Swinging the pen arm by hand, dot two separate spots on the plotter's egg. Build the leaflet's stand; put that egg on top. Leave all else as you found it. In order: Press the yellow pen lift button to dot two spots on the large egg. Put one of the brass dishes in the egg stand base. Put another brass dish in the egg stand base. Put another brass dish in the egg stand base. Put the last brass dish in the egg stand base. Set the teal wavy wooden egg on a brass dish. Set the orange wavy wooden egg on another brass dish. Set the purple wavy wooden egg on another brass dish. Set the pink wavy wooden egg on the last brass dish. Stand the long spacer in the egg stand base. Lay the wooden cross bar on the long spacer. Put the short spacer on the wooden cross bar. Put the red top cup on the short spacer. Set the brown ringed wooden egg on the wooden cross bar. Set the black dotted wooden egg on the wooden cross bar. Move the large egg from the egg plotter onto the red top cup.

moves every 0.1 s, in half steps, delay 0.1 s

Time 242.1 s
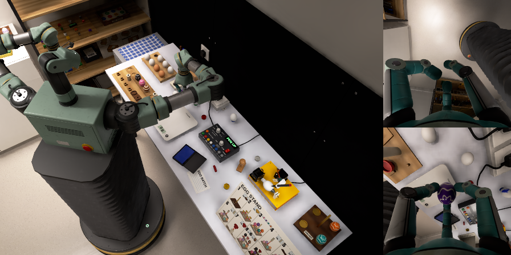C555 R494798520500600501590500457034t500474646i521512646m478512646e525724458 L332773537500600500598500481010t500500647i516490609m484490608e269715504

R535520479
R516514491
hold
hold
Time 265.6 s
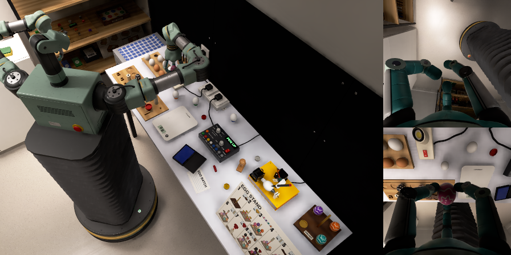C555 R477778545500600500507500400034t500474646i521512646m478513646e509718482 L317773561500600500598500480010t500500647i516490609m483490608e255715528

hold
hold
hold
R496498498
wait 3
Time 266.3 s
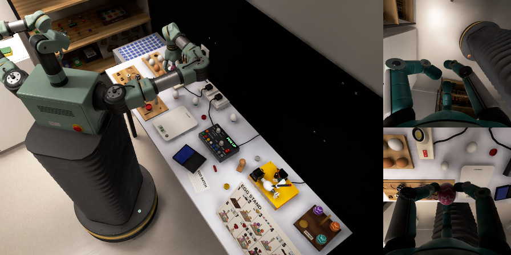C555 R477778545500600500507500400034t500474646i521512646m478513646e509718482 L317773561500600500598500480010t500500647i516490609m484490608e255715528

hold
B499499500
B496496500
R500496497 B491493500
B486488500
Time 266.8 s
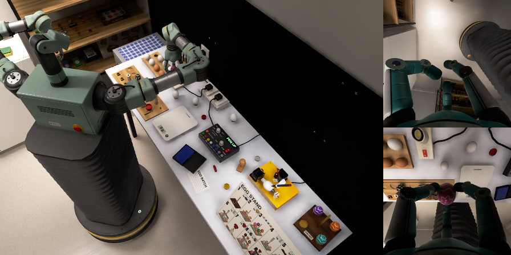C555 R477778544500600499507499400034t500474646i521512646m478513646e510718481 L317773561501600500598499480010t500500647i516490609m484490608e255715527

B482484500
B478480500
B473476500
B469472500
